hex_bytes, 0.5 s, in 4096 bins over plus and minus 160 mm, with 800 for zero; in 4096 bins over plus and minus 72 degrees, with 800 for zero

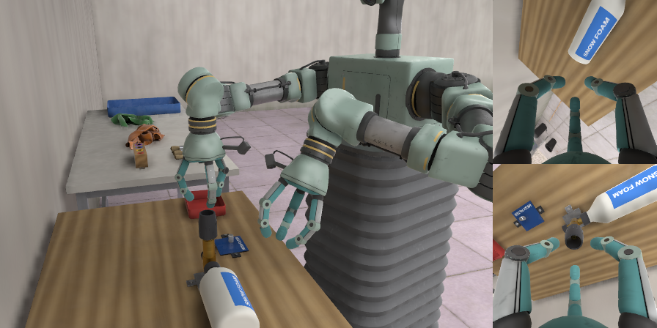R -96 362 896, 0 100 0, -64 0 -77, 56, tips 0 -36 147, 31 18 147, -31 18 147. L 57 359 698, -42 86 -28, 14 36 92, 36, tips 0 26 147, 22 -13 147, -22 -13 147. Base. Camera 1433, 0 31 95, 100 1 0

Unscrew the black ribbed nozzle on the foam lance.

809800B0C7FB8098279B8800800800800800800800800800800800800800800800BE7800800800800800800800800800800800800
